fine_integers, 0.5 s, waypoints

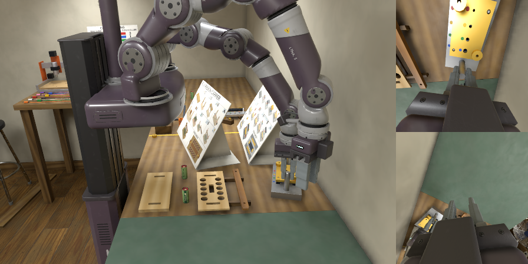R 452 -345 1077, 0 1 -100, -75 -66 -1, 32. L 488 -94 943, 0 -1 -100, 96 -27 0, 17. Base. Camera 188 -994 1488, 0 92 -39, 100 -2 -3
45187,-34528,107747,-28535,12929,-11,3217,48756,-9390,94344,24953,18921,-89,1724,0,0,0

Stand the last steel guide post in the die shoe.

45148,-34441,107795,-28587,12945,-39,3217,48787,-9429,94333,24915,19009,-10,3224,15,-14,1
